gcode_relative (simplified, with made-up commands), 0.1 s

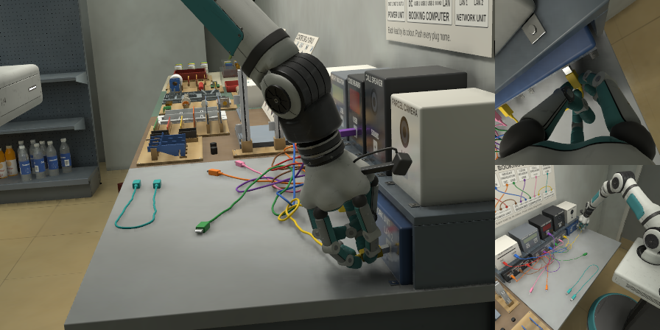R 698 -278 35, 33 8 -94, -94 -6 -34, 30, tips 0 28 100, 13 -3 147, 12 17 147, -12 17 147, -15 -4 148. Base. Camera 515 -1166 379, 3 97 -23, 100 -5 -7

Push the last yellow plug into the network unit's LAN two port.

G91 G1 X-0.3 Y-0.3 Z1.6 A-0.1 B-1.0 C-0.3 S30.3
M100 (index) 2.2 0.1 1.4
M100 (little) -1.0 0.2 0.1
